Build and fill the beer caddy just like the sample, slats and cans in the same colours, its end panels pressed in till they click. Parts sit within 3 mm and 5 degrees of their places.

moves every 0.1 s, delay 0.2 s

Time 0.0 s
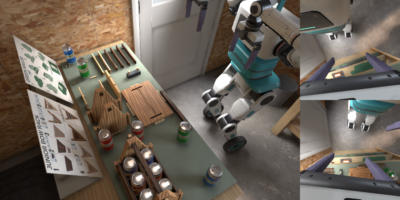C551 R558657501500600500529500404128e591604567 L612678454500600500530500404128e647620388

hold
R500497500 L500497500
R500490500e500491500 L500490500e500491500
R500482500e500482500 L500482500e500482500
R500477500e500478500 L500477500e500478500
R500476500e500479499 L500476500e500478501
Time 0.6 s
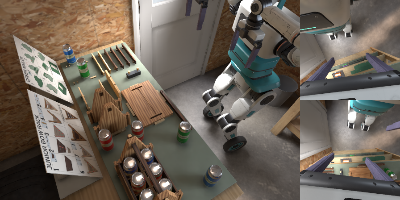C551 R557653501500600500529500404128e591602567 L612675454500600500530500404128e647618388

R500477500e500479499 L500477500e500479501
R500482500e500480501 L500482500e500480500
R500490500e499483502 L500490500e499484499
hold
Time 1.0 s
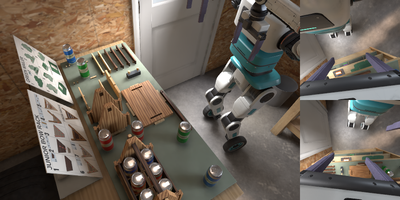C551 R558643501500600500529500404128e591593566 L612664454500600500530500404128e647609388

hold
hold
hold
hold
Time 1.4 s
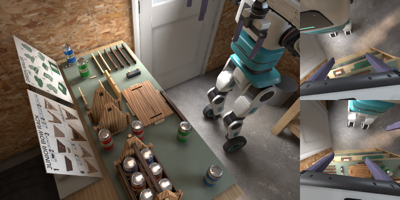C551 R557642501500600500529500404128e591588567 L612663454500600500530500404128e647605388

B503500501
B510500503
B521500505
B532500508
B541500511
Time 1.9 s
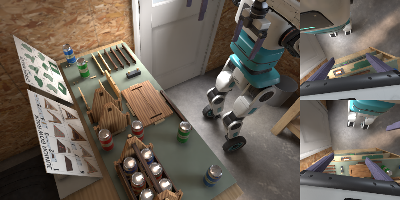C551 R556641500500600500530500404128e589588566 L611663454500600500530500405128e646605388

B549501514
B556501516
B561501517
B563501517
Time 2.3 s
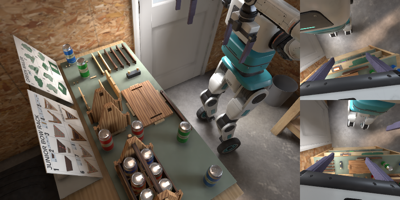C551 R540641491500600500533500406128e571588558 L596663446500600500533500406128e633605382

B564501517
B564501517
B561501517
B556501516
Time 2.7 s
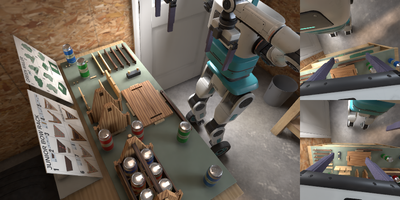C551 R514642475500600500538500407128e541588544 L572663434500600500538500407128e613605371

B550501514
B542501512
B533500509
B523500506
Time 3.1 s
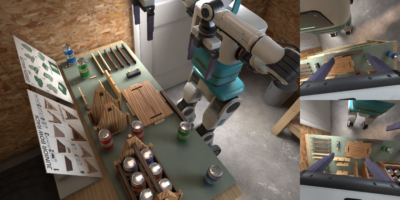C551 R491642459500600500542500409128e515588529 L552663421500600500543500409128e596605360

B513500503
B504500504
B500500513
B499500528
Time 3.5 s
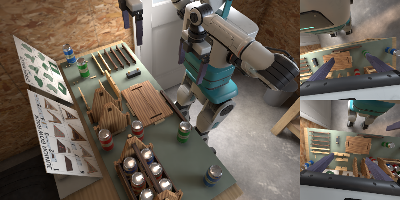C551 R481642452500600500544500410128e504588523 L543663415500600500544500410128e588605355

B500500543
R500500498 B500500554
L501500499 B500500563
B500500568
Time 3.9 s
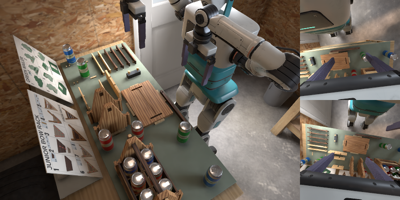C551 R484641444500600500551500414128e501588516 L548663412500600500551500414128e598605356

R501500500 B501500569
B501500567
B500500561
B500500551
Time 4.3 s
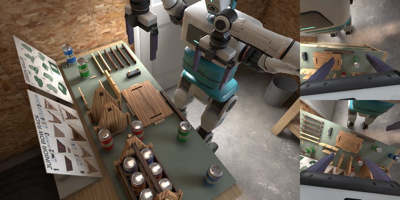C551 R493641423500600500568500426128e495588497 L563663404500600500568500427128e623605360

B500500539
B500500525
hold
R499500501 L499500501
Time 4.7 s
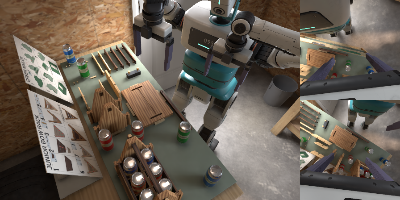C551 R503641408500600500579500438128e493588481 L575663401500600500579500439128e641605367

hold
hold
hold
R491505496500502500460
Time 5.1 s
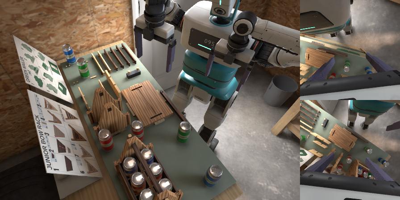C551 R504642407500600500580500440128e492588480 L575663401500600500580500440128e642605368

R481511492500505500460
R471518488500507500460
R464522485500509500460
R460523484500510500460e491513487
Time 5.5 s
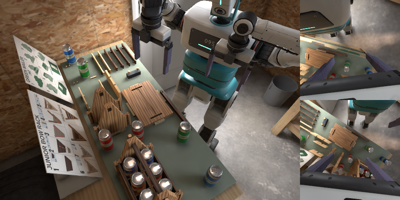C551 R500644405500600500577500437122e491590478 L576663401500600500580500440128e642605368

R459524484500510500460e492514486
R460524483500510501460e492517484
R460524483500510501477e489522482
R459524483499510500500e488526481
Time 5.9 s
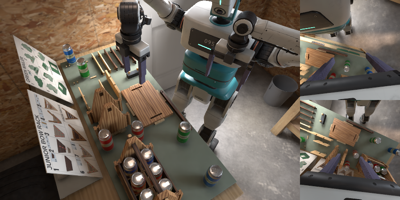C551 R483654398501600500567500426067e486596473 L576663401500600500580500440128e642605368

R460525484499510500500
R463526485500509501500
R468527486500507501500
R480525491500505501500e495522489
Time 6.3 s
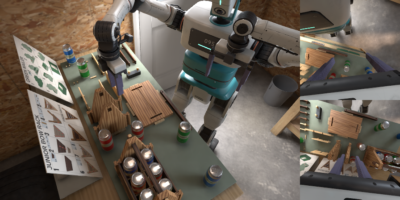C551 R465665391501600500555499416044e482607463 L575663401500600500580500440128e642605368

R491520496
R497510499
hold
R501500500
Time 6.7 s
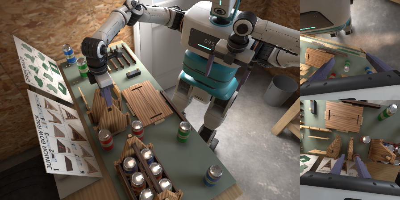C551 R455676387501600501548500412044e480617457 L575663401500600500580500440128e642605368

hold
hold
hold
hold
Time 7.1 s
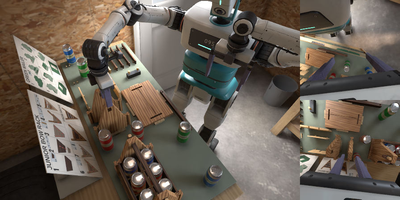C551 R455677387500600500548500412044e480617457 L576663401500600500580500440128e642605368

R500510500
R500522500499501500500
R499532500
R499538500500500500500
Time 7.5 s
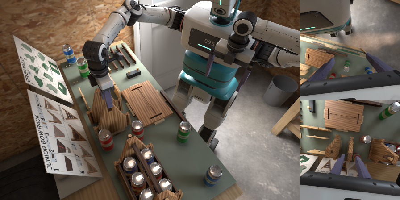C551 R455680387500600500548500412044e479617458 L576663401500600500580500440128e642605368

R500541500
R500541499
R500540499e491521500
R500538500
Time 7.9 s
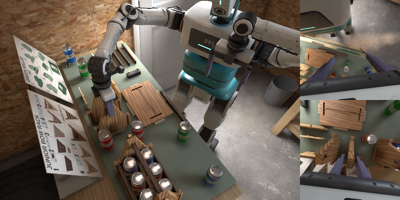C551 R455697387500600500548500412044e475623459 L576663401500600500580500440128e642605368

R500530500
R500521500
R500511500
hold
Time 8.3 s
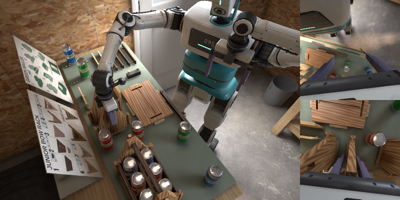C551 R455712387500600500548500412044e472631459 L575663401500600500580500440128e642605368

hold
R500500500500500500460
R500500500500500500460
R500500500500500500460
R500500500500500500460
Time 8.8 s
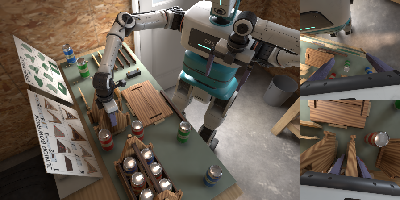C551 R455714387500600500548500412044e472632459 L576663401500600500580500440128e642605368

R500500500500500500479
hold
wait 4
R500491500
R501483501
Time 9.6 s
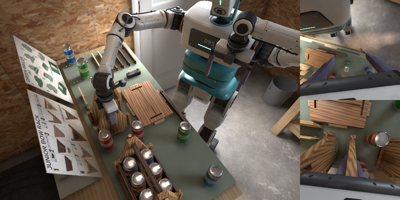C551 R455714387500600500548500412020e472632459 L576663401500600500580500440128e642605368

R508475503
R516472507
R528478512
R540487516e498478518
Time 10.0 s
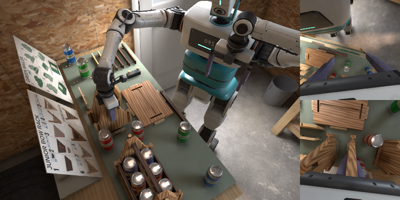C551 R457706388500600500548500412020e472629461 L575663401500600500580500440128e642605368

R544494518e500480516
R545497519e500484514
R545499519e501486511
R545498519e503487508
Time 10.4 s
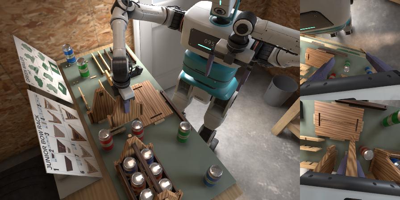C551 R474701395499600500548500412020e471619468 L576663401500600500580500440128e642605368

R545499519e504489505
R545500518e506488502
R542503517e507489499
R537507516e507493497
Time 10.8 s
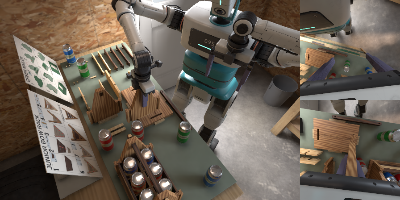C551 R495701403499600500548500412020e473613472 L576663401500600500580500440128e642605368

R524512510
R510514504
R503510501
hold
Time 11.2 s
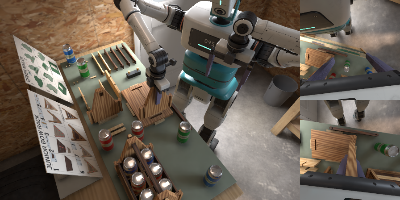C551 R508705409499600500548500412020e475610471 L576663401500600500580500440128e642605368

hold
hold
R500502500500499500500
R500505500
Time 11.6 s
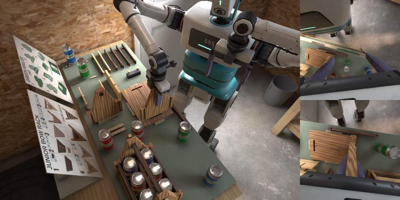C551 R509707409500600500548500412020e475611470 L576663401500600500580500440128e642605368

R500506500
R500506500
R500506500
R500506500
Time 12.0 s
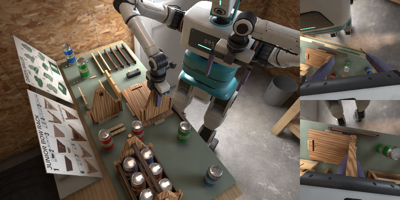C551 R508709409500600500549500413020e475612469 L576663401500600500580500440128e642605368

R500504500
hold
hold
R500503500
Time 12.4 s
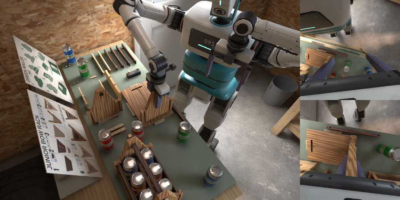C551 R509712409500600500549500413020e474613469 L576663401500600500580500440128e642605368

R500507500
R500509501
R500510501
R500513501
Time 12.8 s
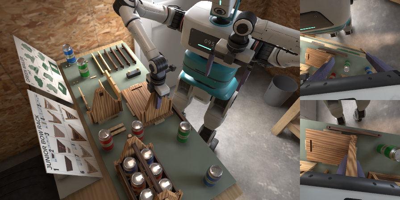C551 R509713409500600500549500413020e475614468 L576663401500600500580500440128e642605368

R500516501
R500517501
hold
hold
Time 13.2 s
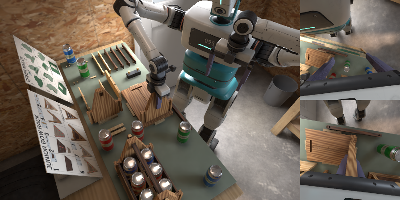C551 R509713409500600500549500413020e474614467 L576663401500600500580500440128e642605368

R500515501
R500514501
R500510501
R500505501e501499499
R500501501e501497500
R500497501
